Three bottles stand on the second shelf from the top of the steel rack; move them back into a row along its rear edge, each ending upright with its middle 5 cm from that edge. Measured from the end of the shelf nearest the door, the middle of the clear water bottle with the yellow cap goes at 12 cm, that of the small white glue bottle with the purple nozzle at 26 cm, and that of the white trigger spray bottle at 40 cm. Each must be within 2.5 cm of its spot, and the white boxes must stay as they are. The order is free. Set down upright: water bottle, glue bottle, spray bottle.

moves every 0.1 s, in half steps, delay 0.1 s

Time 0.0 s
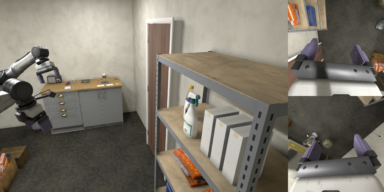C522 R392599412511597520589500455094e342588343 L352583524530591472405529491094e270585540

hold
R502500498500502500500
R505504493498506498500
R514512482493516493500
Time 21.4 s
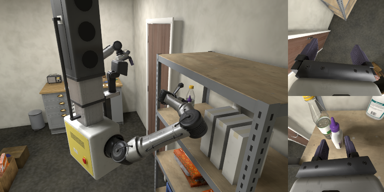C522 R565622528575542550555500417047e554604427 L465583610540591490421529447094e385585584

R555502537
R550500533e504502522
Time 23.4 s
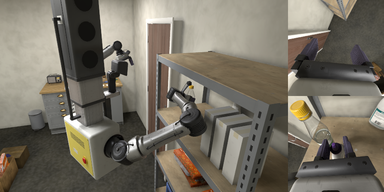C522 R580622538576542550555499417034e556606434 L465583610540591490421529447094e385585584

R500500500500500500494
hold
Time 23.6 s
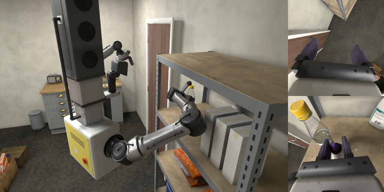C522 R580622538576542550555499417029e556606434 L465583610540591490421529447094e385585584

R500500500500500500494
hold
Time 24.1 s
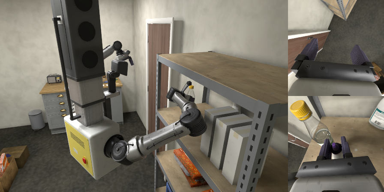C522 R580622538576542550555499417029e556606434 L465583610540591490421529447094e385585584

R500472500
R500466500
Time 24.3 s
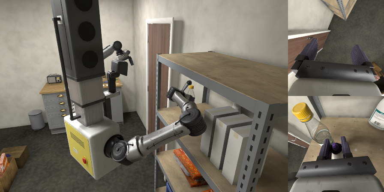C522 R580621538576542550555499417029e556606434 L465583610540591490421529447094e385585584

R500476500
hold
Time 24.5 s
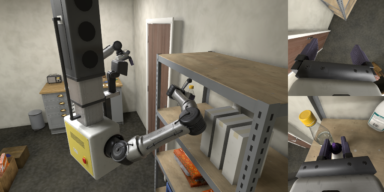C522 R580617538576542550555499417029e555604434 L465583610540591490421529447094e385585584

hold
R501500498501508498500
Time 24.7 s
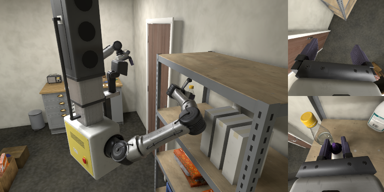C522 R580617538576542550555499417029e555604434 L465583610540591490421529447094e385585584

R505498496501516498500
R509498494500524500500e489484522
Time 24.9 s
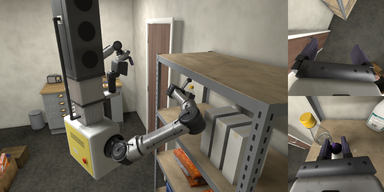C522 R580617537578541547552499415029e555604434 L465583610540591490421529447094e385585584

R513498489502530501500e489482526
R515498486502534501500e489482529
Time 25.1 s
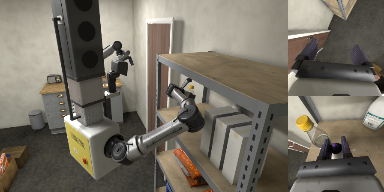C522 R581617537582542540544499410029e554603437 L465583610540591490421529447094e385585584

R518500486500536500500e490484532
R522500483500536500500e490488532
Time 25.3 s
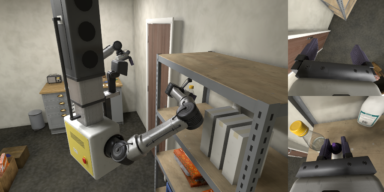C522 R583617535586542529532500405029e553601439 L465582610540591490421529447094e385585584

R526498481500536500500
R532498479500536500500
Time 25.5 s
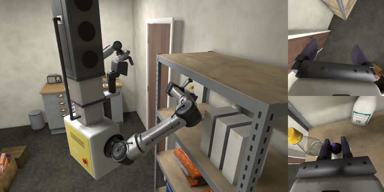C522 R585617533589542517519500402029e552599443 L465583610540591490421529447094e385585584

R541498477500536500500
R555500475500536500500
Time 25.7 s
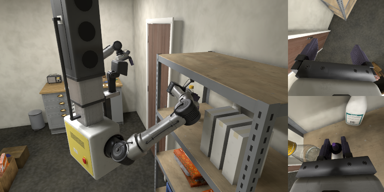C522 R589617531591542505505500400029e551599446 L465583610540591490421529447094e385585584

R567500474500534500500
R585500484500526500500
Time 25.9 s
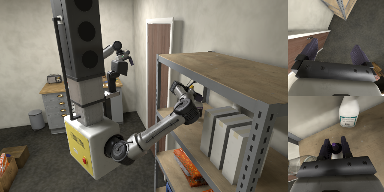C522 R596617528590542493492500400029e551599449 L465583610540591490421529447094e385585584

R598500496501516498500
R605500511501500498500
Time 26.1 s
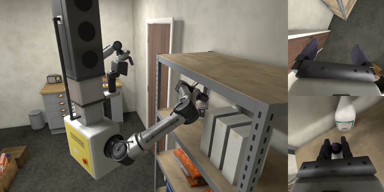C522 R605617527589542485483500401029e552601452 L465583610540591490421529447094e385585584

R602500526498486499500e506522533
R592502536498478499500
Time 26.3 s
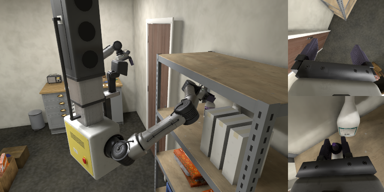C522 R617617528590542486484500401029e553604456 L465583610540591490421529447094e385585584

R581502541500474500500
R568504539500474500500
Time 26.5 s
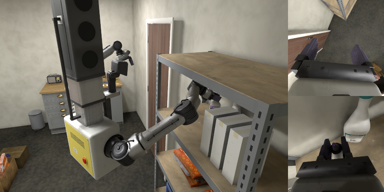C522 R626618532590542493492500400029e553607460 L465583610540591490421529447094e385585584

R556506535501476498500
R540510531501480498500
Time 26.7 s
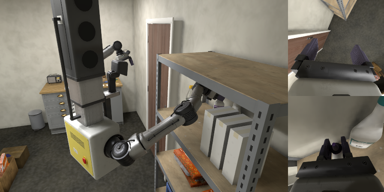C522 R633618536591542500501500400029e554610463 L465583610540591490421529447094e385585584

R528514522500484500500
R515514513
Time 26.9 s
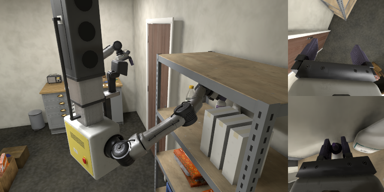C522 R637620539590542506507500400029e554613466 L465583610540591490421529447094e385585584

R504512505
R499506502
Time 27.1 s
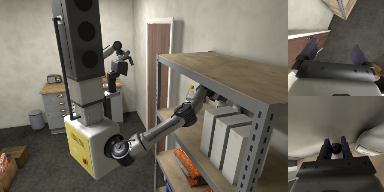C522 R638621540590542508509500400029e555614467 L465583610540591490421529447094e385585584

hold
hold
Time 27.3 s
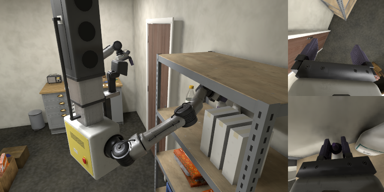C522 R638622540590542509510500400029e555615467 L465583610540591490421529447094e385585584

hold
R500500500500500500540
R500500500500500500540
R500500500500500500540
R500500500500500500540
R500500500500500500540
R500500500500500500540
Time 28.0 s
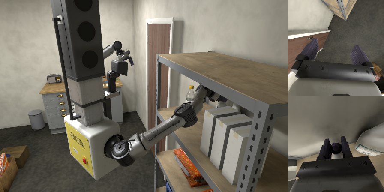C522 R638622540590542509510500400029e555615467 L465583610540591490421529447094e385585584

R500500500500500500540
R500500500500500500540
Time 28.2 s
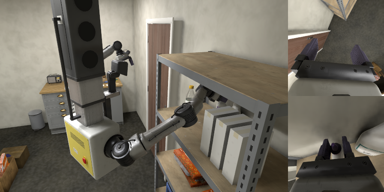C522 R638622540590542509510500400039e555615467 L465583610540591490421529447094e385585584

R500500500500500500540
R500500500500500500537
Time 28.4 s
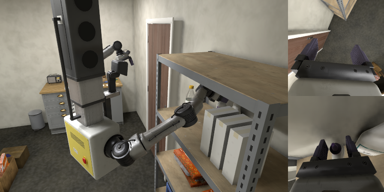C522 R638622540590542509510500400057e555615467 L465583610540591490421529447094e385585584

hold
hold
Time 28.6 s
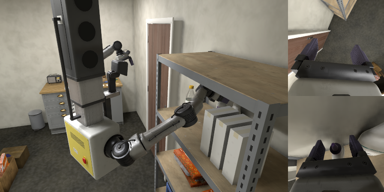C522 R638622540590542509510500400075e555615467 L465583610540591490421529447094e385585584

hold
hold
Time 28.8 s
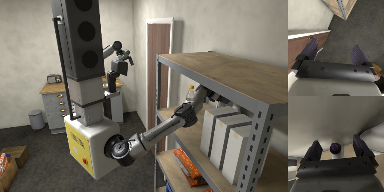C522 R638622540590542509510500400093e555615467 L465583610540591490421529447094e385585584

R488498499
R468494497
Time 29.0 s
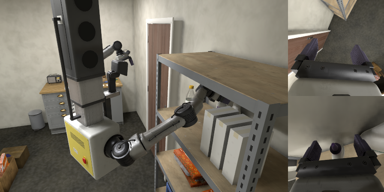C522 R638622540590542509510500400094e555615467 L465583610540591490421529447094e385585584

R445484491499502502500
R428470483497506505500
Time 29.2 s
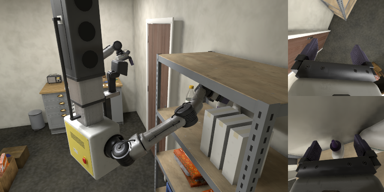C522 R635622540590542509510500400094e555613464 L465582610540591490421529447094e385585584

R420456478494508505500
R418446474493508507500e478448472
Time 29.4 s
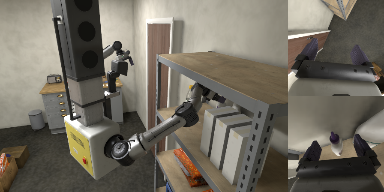C522 R628619538590543507508499400094e554610460 L465583610540591490421529447094e385585584

R415450471495506504500
R409460472497502498500
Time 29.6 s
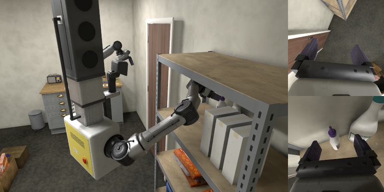C522 R619613535589545503505496400094e553604457 L465583610540591490421529447094e385585584

R403480475499494494500
R399496480501490491500
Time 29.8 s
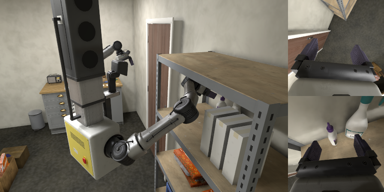C522 R610609532590544502504495400094e551600452 L465583610540591490421529447094e385585584

R402514489504486488500
R403528502505484486500
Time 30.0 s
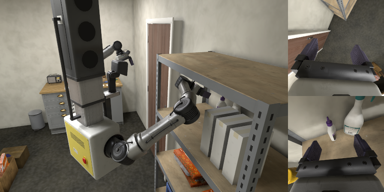C522 R599608530591541506508496400094e550598446 L465583610540591490421529447094e385585584

R408540516505484486500e497494493
R416550531505486489500e496496517
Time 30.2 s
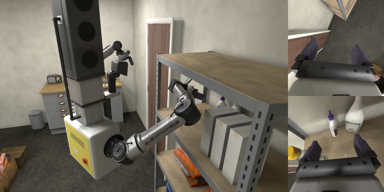C522 R588611530593536512514497401094e550598443 L465583610540591490421529447094e385585584

R430558546506488492500e498502540
R445564557503492495500e499510560
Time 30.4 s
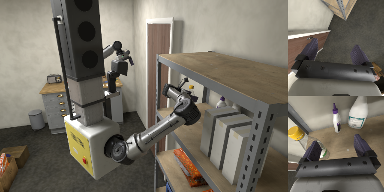C522 R579616532593531518519498402094e550597444 L465583610540591490421529447094e385585584

R459562561501494498500e497514567
R473556562e496518568
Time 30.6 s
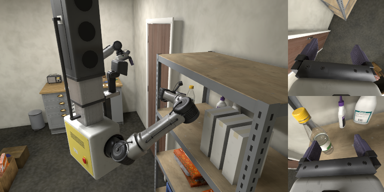C522 R573622538593529521522500402094e550598450 L465582610540591490421529447094e385585584

R485548556500498503500e495518563
R492540549500500503500
